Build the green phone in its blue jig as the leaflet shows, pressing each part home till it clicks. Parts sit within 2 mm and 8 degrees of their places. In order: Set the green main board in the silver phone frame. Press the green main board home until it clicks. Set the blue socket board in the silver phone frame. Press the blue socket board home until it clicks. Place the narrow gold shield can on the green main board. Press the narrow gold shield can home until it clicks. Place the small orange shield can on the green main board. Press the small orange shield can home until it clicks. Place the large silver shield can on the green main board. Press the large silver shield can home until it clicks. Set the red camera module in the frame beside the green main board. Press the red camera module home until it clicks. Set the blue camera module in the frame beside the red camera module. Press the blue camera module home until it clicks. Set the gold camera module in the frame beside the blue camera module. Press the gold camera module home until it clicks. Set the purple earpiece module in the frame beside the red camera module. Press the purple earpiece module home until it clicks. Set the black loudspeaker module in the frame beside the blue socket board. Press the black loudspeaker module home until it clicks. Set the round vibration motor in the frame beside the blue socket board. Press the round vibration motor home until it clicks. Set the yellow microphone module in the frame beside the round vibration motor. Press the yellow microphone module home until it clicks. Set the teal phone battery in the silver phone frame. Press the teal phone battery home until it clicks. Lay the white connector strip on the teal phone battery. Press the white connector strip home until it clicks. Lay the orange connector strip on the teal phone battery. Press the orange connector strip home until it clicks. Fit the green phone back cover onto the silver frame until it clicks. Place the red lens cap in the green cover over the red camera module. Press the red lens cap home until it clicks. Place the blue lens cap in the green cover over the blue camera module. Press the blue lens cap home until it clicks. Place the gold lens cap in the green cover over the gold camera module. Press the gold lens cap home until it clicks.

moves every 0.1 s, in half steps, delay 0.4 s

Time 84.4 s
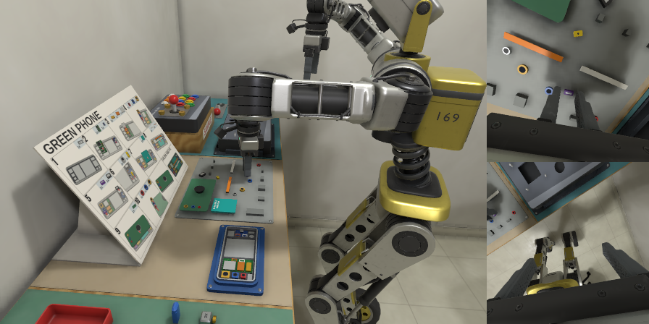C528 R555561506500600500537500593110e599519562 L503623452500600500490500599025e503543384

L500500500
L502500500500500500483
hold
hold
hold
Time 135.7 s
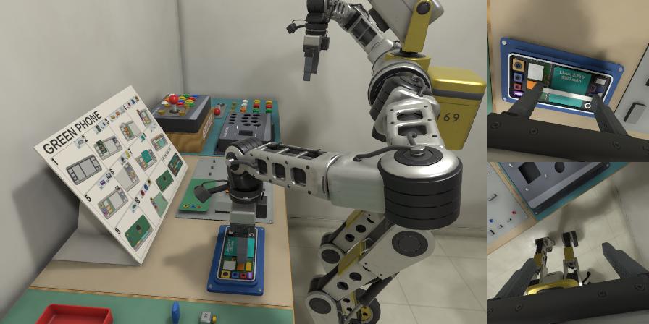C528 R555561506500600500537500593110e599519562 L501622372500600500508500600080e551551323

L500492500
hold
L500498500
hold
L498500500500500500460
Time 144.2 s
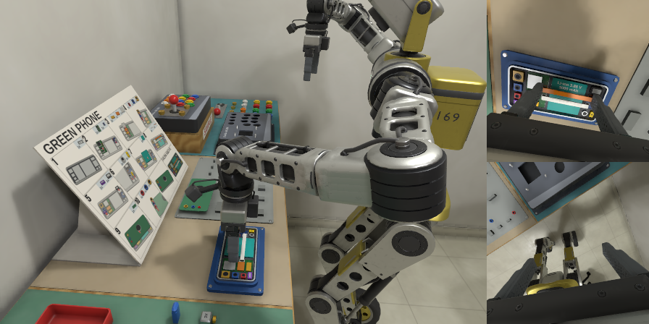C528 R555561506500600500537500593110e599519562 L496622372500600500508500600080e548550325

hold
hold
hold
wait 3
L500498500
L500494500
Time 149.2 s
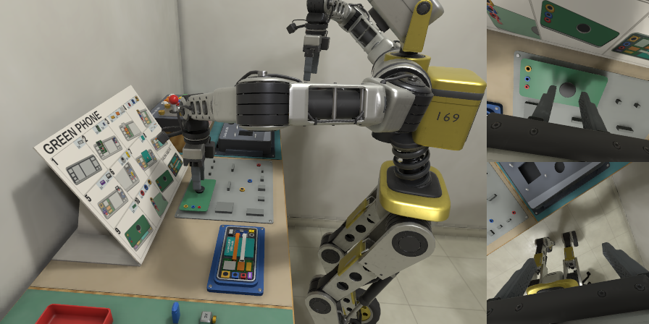C528 R555561506500600500537500593110e599519562 L470617426500600500508500600039e507541368

L500510500
hold
L500502500
L500500500502498500480
hold
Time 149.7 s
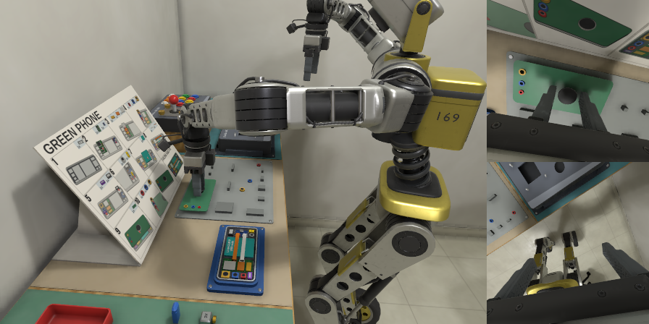C528 R555561506500600500537500593110e599519562 L470622426500600500508500600039e506544369

L500500500500500500500
hold
hold
hold
L500488500
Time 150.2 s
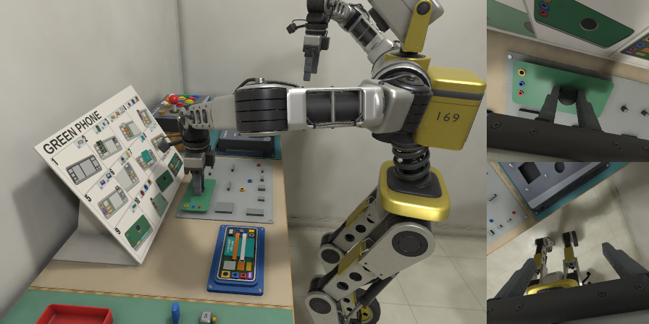C528 R555561506500600500537500593110e599519562 L470623426500600500507500600028e506544368

L502476498
L505474491
L511480478
L522488456
L531492437e531488437
L539496423
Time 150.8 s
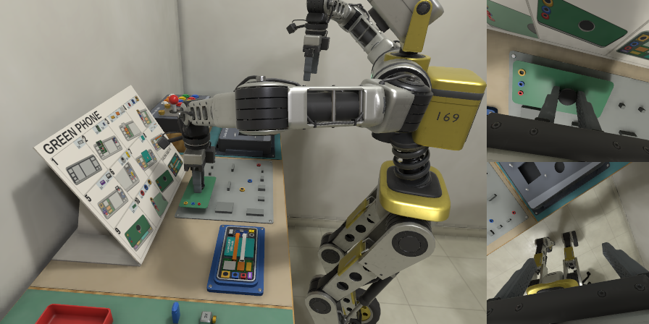C528 R555561506500600500537500593110e599519562 L470620426500600500508500600028e507543368

L542498417
L543500413
L543502413
L543500413
L544500415
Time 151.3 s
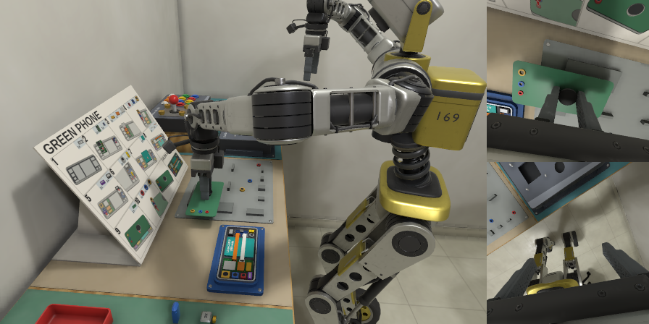C528 R555561506500600500537500593110e599519562 L478617411499600500508500600028e513541355

L544500415
L542502415
L537502424
L533506436
L524510456
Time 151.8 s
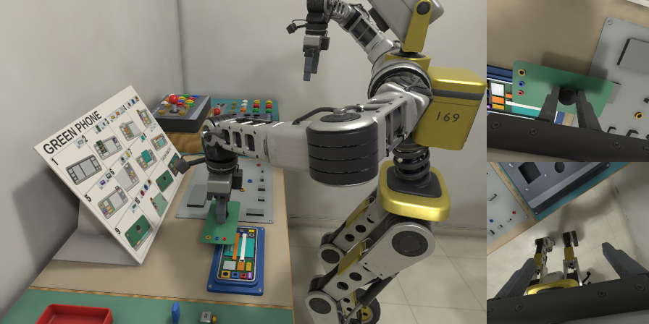C528 R555561506500600500537500593110e599519562 L489617388500600500508500600028e531545335

L514514472
L506512487
L503510495
L500506500
hold
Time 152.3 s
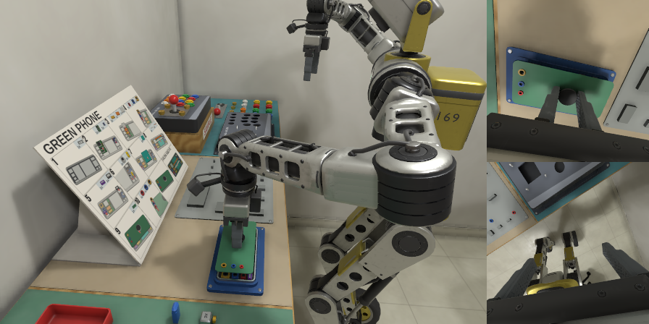C528 R555561506500600500537500593110e599519562 L498619372500600500508500600028e550551324

hold
L500500500
hold
L500506500
L500510500
L500514500
L500522500
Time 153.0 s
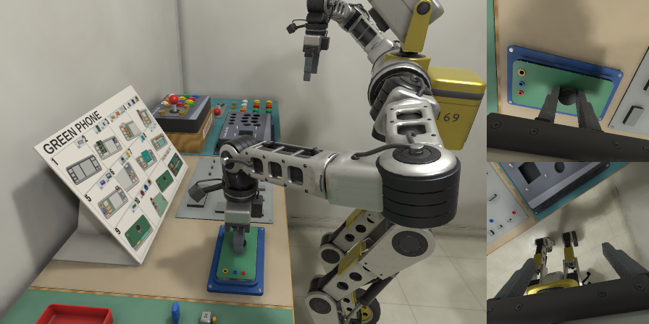C528 R555561506500600500537500593110e599519562 L498621371500600500508500600028e551551323

L500528498
L500530498
L500530500
hold
hold
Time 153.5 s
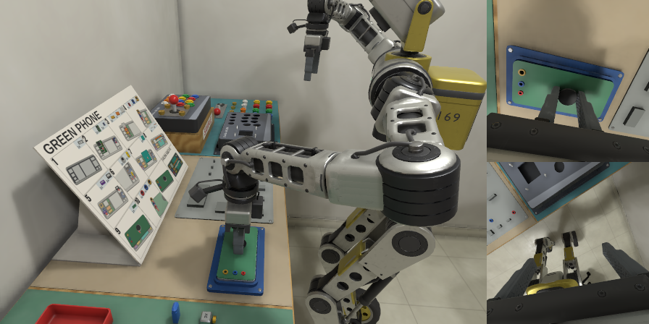C528 R555561506500600500537500593110e599519562 L498621371499600500507500600028e550551323

L500516500
L500504500
L500502500
L500502500500500500512
hold
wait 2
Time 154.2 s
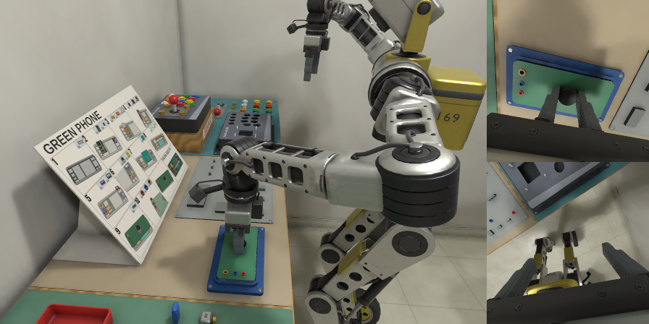C528 R555561506500600500537500593110e599519562 L498621371500600500508500600028e551551323

L500498500
L500488500
L500476502500500500482
L502478514
L504488530
L506494554
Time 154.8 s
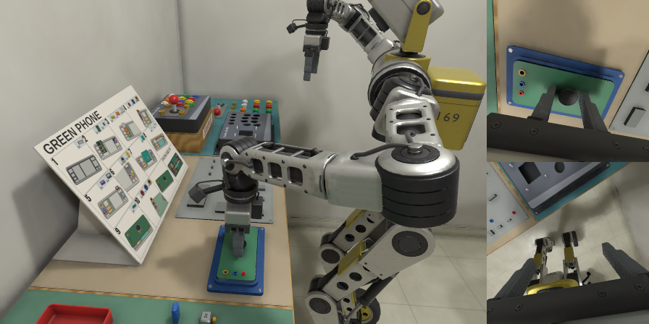C528 R555561506500600500537500593110e599519562 L498621371500600500508500600040e551551323

L509498573
L513498589
L515500599e428476543
L516500603e421470552
L516500603e417470567
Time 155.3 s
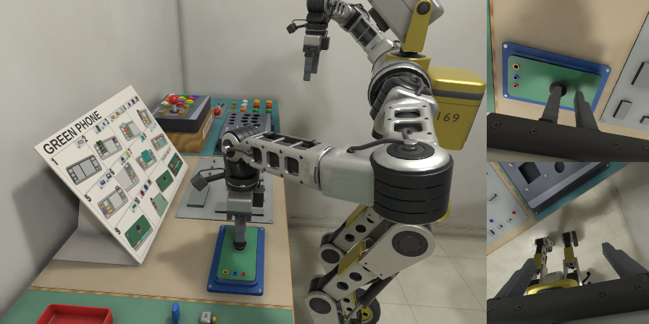C528 R555561506500600500537500593110e599519562 L499617377500600500508500600022e547550325

L516500603e420476575
L516500603e427480578
L516500603e432484587
L516500603502500500500e439486594
L516500603
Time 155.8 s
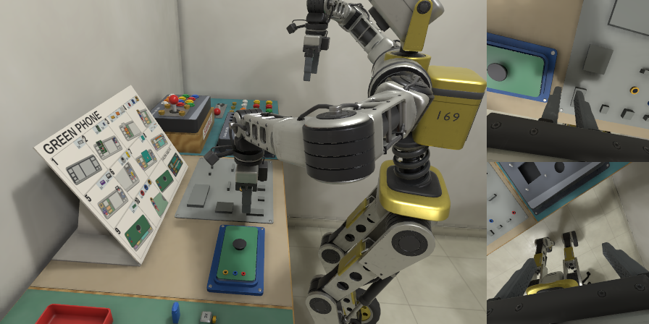C528 R555561506500600500537500593110e599519562 L503617402500600499508501600022e527544337

L516500603
L516500603
L516500603
L516500603e479498604
L517500601e487500603
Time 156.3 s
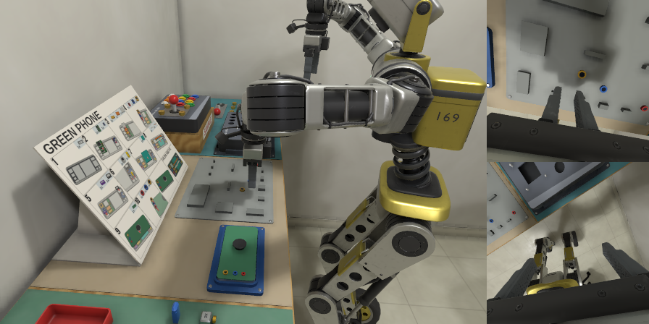C528 R555561506500600500537500593110e599519562 L507617430500600499507501600022e510539361

L513502589e495504588
L511506573e501506575
L508508553e502508552
L505510534
L502508516
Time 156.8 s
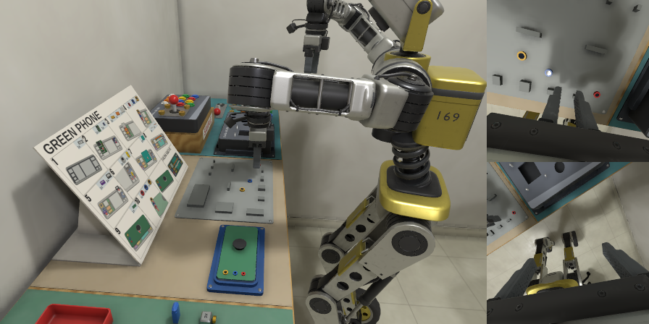C528 R555561506500600500537500593110e599518562 L511617457500600499508501600022e503539389

hold
hold
hold
L500512498
L500524500
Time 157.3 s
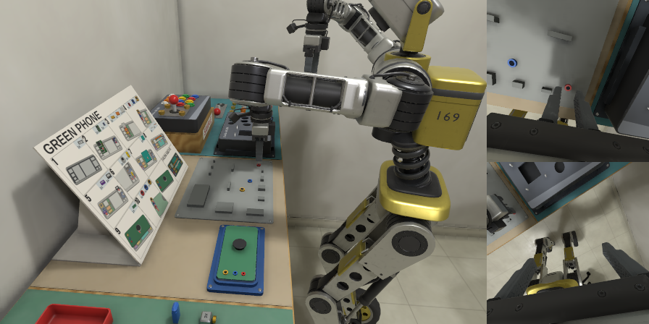C528 R555561506500600500537500593110e599519562 L513619470500600500508500600022e503542402

L500528500
L500522500
L500516500
L500510500
hold
L500502500
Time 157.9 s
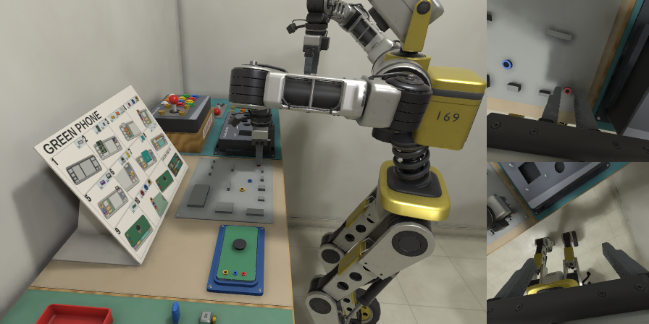C528 R555561506500600500537500593110e599519562 L513623470500600500508500600022e503544402

L500500500500500500484
L500500500
hold
hold
hold
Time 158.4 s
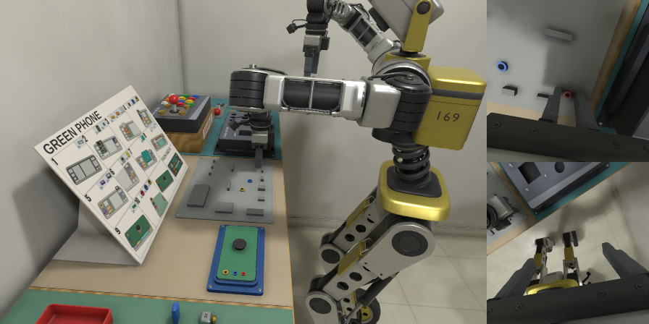C528 R555561506500600500537500593110e599519562 L513625470500600500508500600022e503545403

hold
L500488500
L500474498
L498466486
L497466470
L494472444
L492482422e502478419
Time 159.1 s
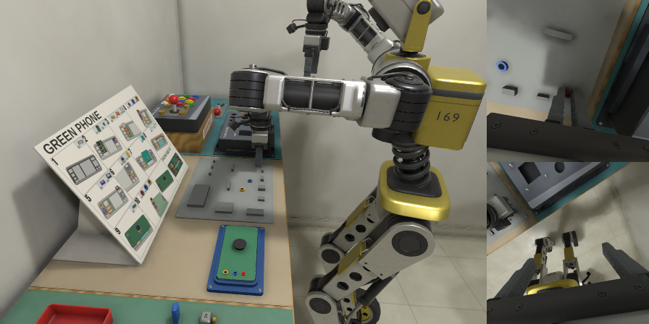C528 R555561506500600500537500593110e599519562 L513624470500600500508500600012e503545403

L489492403e507482402
L488498393e514492395
L488500391e522498391
L488502391e532502390
L488502391e542504390
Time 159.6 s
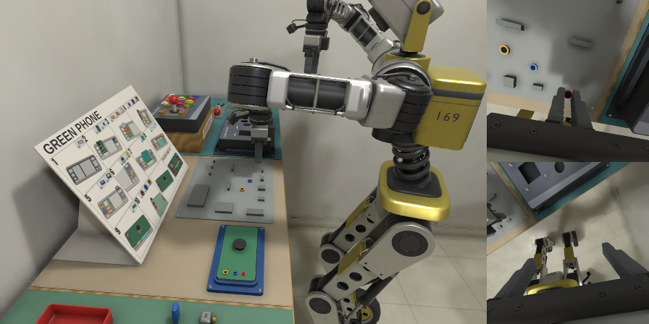C528 R555561506500600500537500593110e599519562 L512617459500600500507500600012e503540390

L487500389e554508389
L487500389e563512395
L489500390
L488500391
L487500389
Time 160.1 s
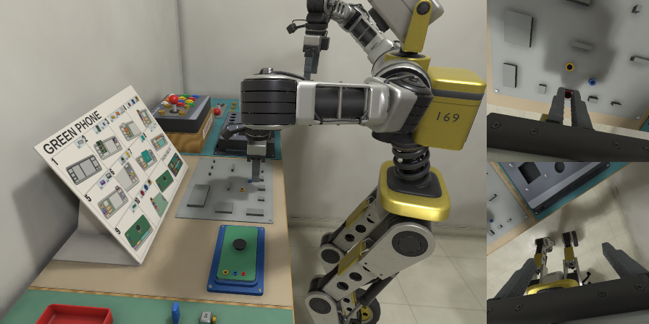C528 R555561506500600500537500593110e599519562 L509617430500600501508499600012e510539361

L487500389
L488500391
L488500391
L488500391
L487502389
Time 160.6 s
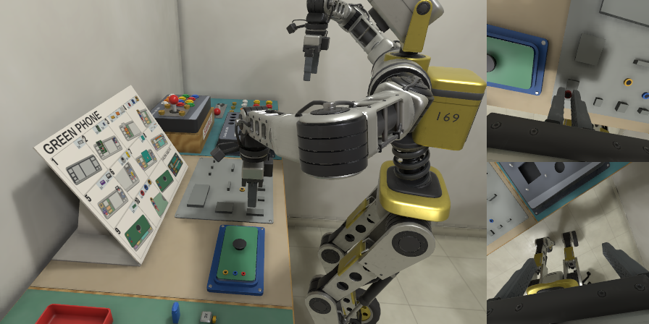C528 R555561506500600500537500593110e599519562 L505616401500600501508499600012e531545335

L488502391e574528479
L489504403e557526487
L492506420
L493510442
L495514464
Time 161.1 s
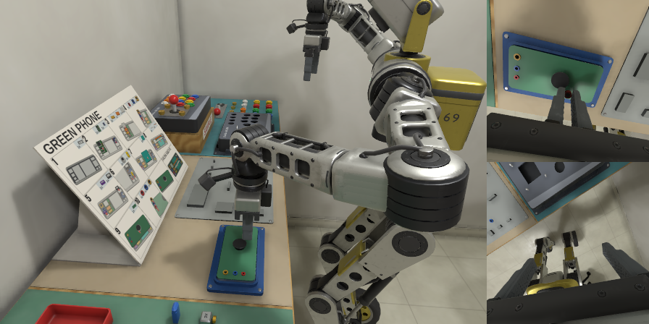C528 R555561506500600500537500593110e599519562 L502617371500600501507499600012e555552322

L495514483
L499512494
hold
hold
hold
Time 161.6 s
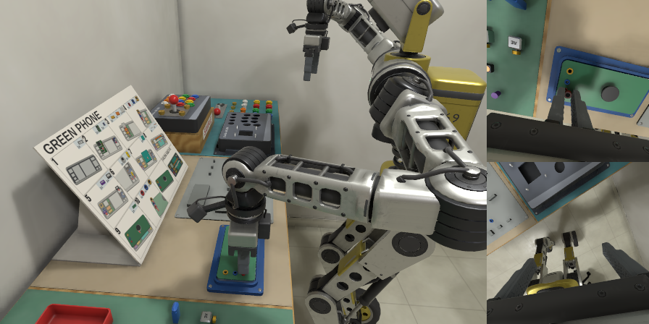C528 R555561506500600500537500593110e599519562 L500619353500600500508500600012e564556320

hold
L500502500
hold
L500502500
L500502500500500500510
L500502500500500500506
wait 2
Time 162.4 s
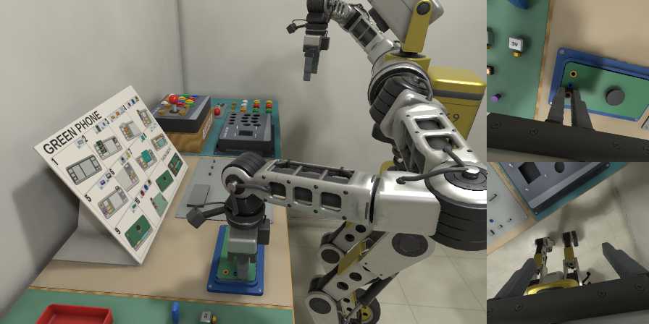C528 R555561506500600500537500593110e599519562 L500620352500600500508500600012e565556320

L500498500
L500494500
L500490500
L502492500
hold
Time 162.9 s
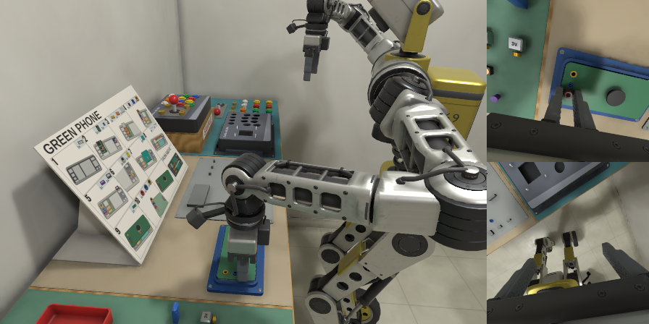C528 R555561506500600500537500593110e599519562 L500621352500600500508500600018e564556320

hold
L500500500500500500482
hold
hold
hold
hold
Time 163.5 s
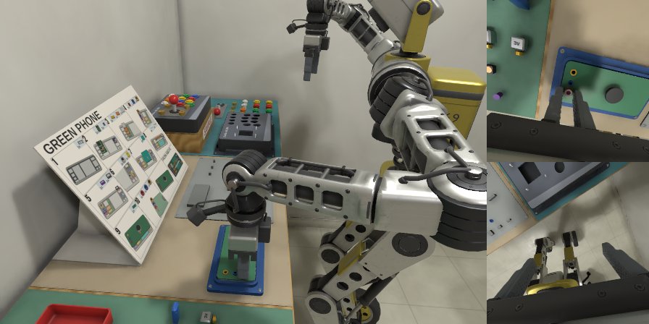C528 R555561506500600500537500593110e599519562 L501619352500600500508500600018e565556320

L500504500
L500510500
L500514500
L500516500
L502522500
L500524500
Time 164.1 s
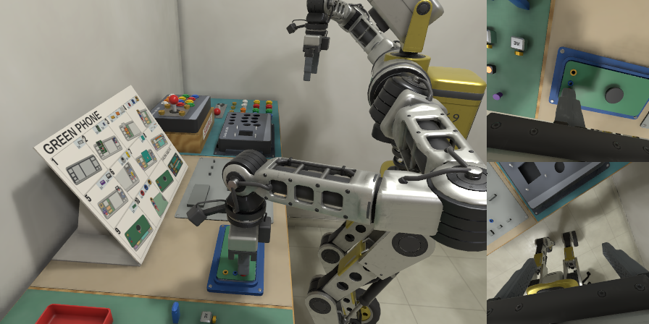C528 R555561506500600500537500593110e599519562 L501619352500600500508500600000e565556320

hold
hold
L502504500
L502486502500500498523e506506499
L502480514500500500500e496506503
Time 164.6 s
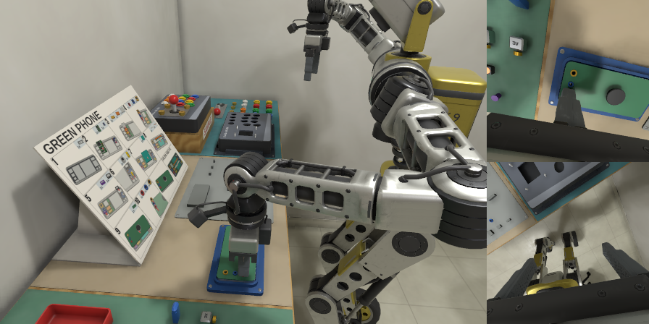C528 R556561507500600500537500593110e599519562 L501620352499600500508500600000e565555320

L501482530
L502492554
L504498578
L504498596
L506498604
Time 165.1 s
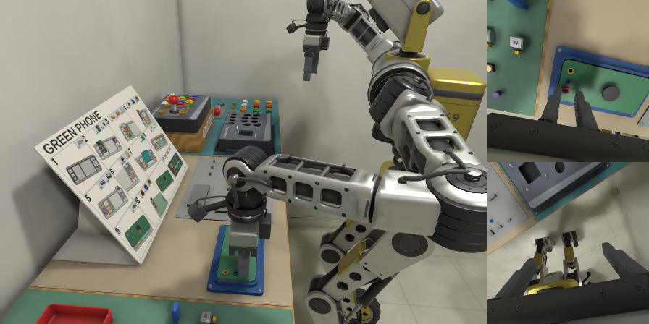C528 R555561506500600500537500593110e599519562 L501618354500600500507500600023e565556320

L506500608
L506500608
L506500608
L506500608e410468558
L504500609502500500500e409466570
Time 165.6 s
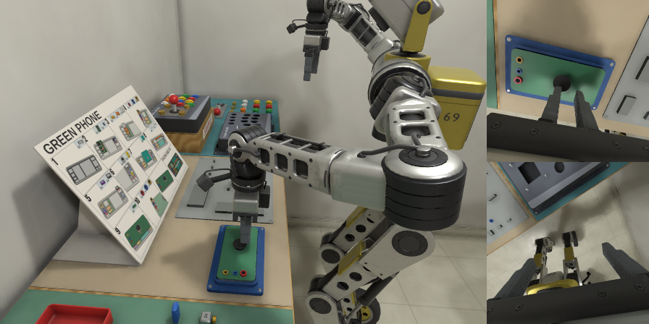C528 R555561506500600500537500593110e599519562 L502617376500600499508501600023e552551323

L504498609e413470582
L506500608e420476589
L506500608
L504500609
L504500607
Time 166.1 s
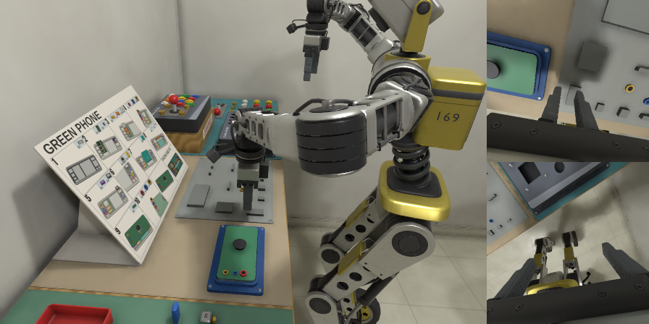C528 R555561506500600500537500593110e599519562 L503617405500600499508501600023e528543337

L504502594
L506506578e472496581
L502508556
L501510536
L500508516
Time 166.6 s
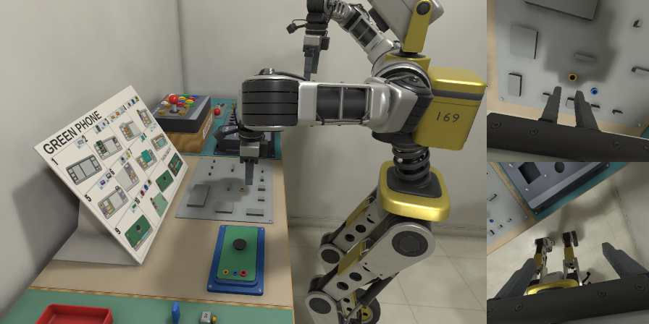C528 R555561506500600500537500593110e599519562 L505617434500600499507501600023e509539363

hold
hold
L500500500
L500502500
L500512500
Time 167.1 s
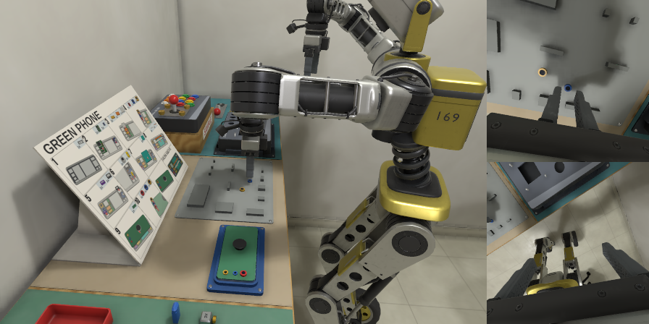C528 R555561506500600500537500593110e599519562 L505619445500600500507500600023e504539377

L500522500
L500526500
L500524498
L502516498
L500510500
hold
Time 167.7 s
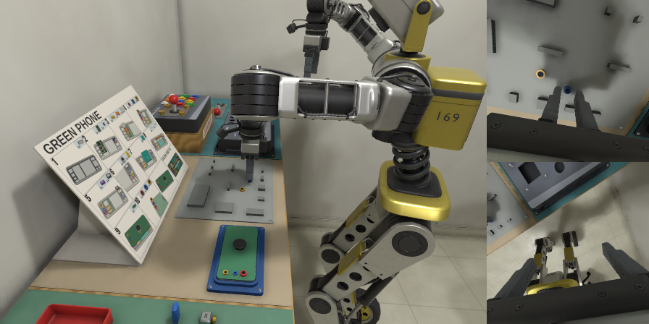C528 R555561506500600500537500593110e599519562 L505622445500600500508500600023e504541377

L500502500
L500500500500500500484
hold
hold
hold
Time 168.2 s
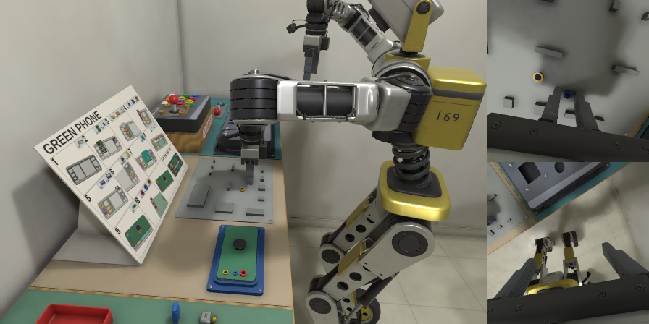C528 R555561506500600500537500593110e599519562 L505625445500600500508500600023e504543378

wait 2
L500488500
L500474498
L500466486
L497466470
L494472446
L493482424e528490421
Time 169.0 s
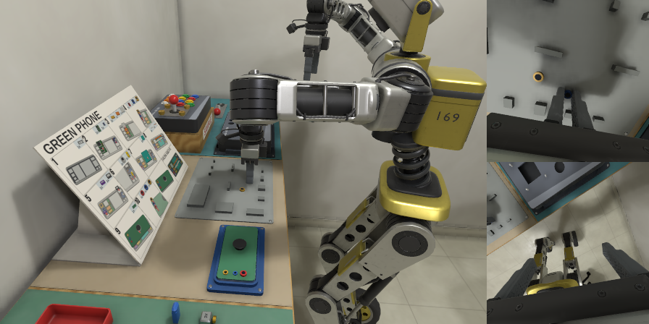C528 R555561506500600500537500593110e599519562 L505624445500600500508500600013e504542378

L492492404e541496407
L490498396e550504403
L490502392e559512406
L488500393e567516407
L490500392e574520414
